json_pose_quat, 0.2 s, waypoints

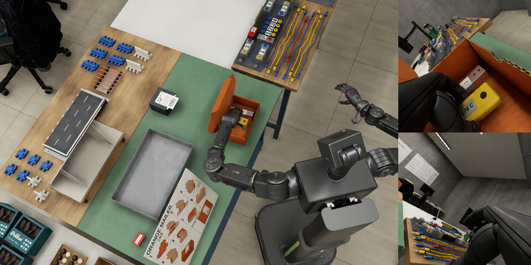R 499 -255 212, 63 34 -69, 68 18 71, 66, tips 13 0 105, 18 79 105, 3 79 105, -11 79 102, -23 80 90. L 581 231 29, 4 -3 -100, -82 56 -5, 37, tips 13 -12 104, 17 -62 106, 4 -62 105, -11 -62 102, -23 -58 91. Base. Camera -297 490 1853, 42 -2 -91, -21 -97 -8
{"right": {"position": [0.499, -0.255, 0.212], "rotation": [0.172, 0.535, 0.749, 0.352], "gripper": 0.066, "thumb": [0.013, 0.000, 0.105], "index": [0.018, 0.079, 0.105], "middle": [0.003, 0.079, 0.105], "ring": [-0.011, 0.079, 0.102], "little": [-0.023, 0.080, 0.090]}, "left": {"position": [0.581, 0.231, 0.029], "rotation": [0.011, -0.466, 0.884, -0.024], "gripper": 0.037, "thumb": [0.013, -0.012, 0.104], "index": [0.017, -0.062, 0.106], "middle": [0.004, -0.062, 0.105], "ring": [-0.011, -0.062, 0.102], "little": [-0.023, -0.058, 0.091]}, "base": [0.000, 0.000, 0.000]}

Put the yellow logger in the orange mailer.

{"right": {"index": [0.018, 0.078, 0.105], "middle": [0.004, 0.079, 0.105], "ring": [-0.010, 0.080, 0.102], "little": [-0.023, 0.079, 0.090]}, "left": {"position": [0.581, 0.231, 0.021], "rotation": [0.012, -0.467, 0.884, -0.024], "gripper": 0.022, "thumb": [0.013, -0.029, 0.101], "index": [0.017, -0.054, 0.104], "middle": [0.004, -0.058, 0.104], "ring": [-0.011, -0.059, 0.101]}}
